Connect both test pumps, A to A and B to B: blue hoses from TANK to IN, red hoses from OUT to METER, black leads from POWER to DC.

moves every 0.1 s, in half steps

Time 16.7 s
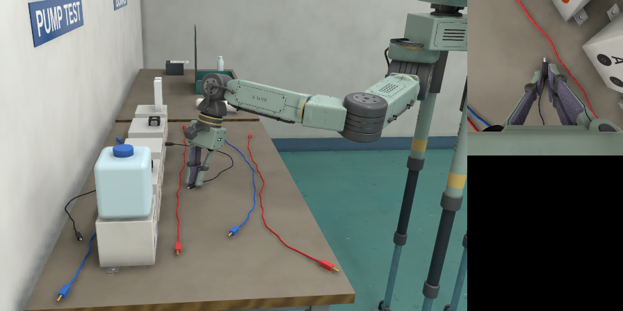C522 R478623518478596486418490557010e573571489

hold
hold
hold
R500484500
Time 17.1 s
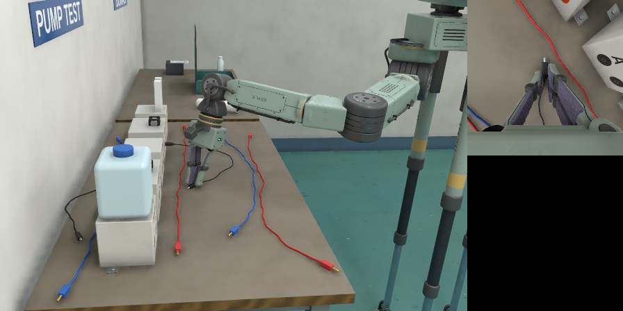C522 R478623518478597486418490557009e573571489

R501462502
R501434506500508500500
R498420514499516498500
R497432521497526497500
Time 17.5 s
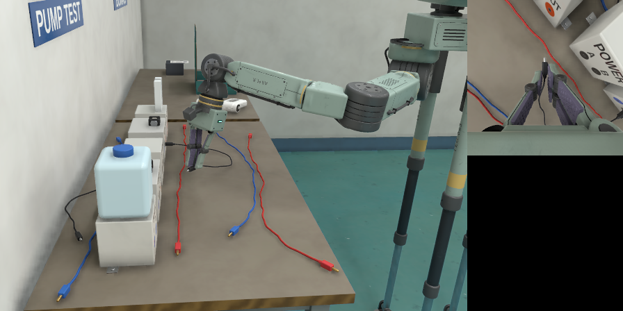C522 R478611519477597487422490561009e572564489

R495458528497534497500
R497480532497538497500e494496505
R497490532497538497500
R495496533497538497500
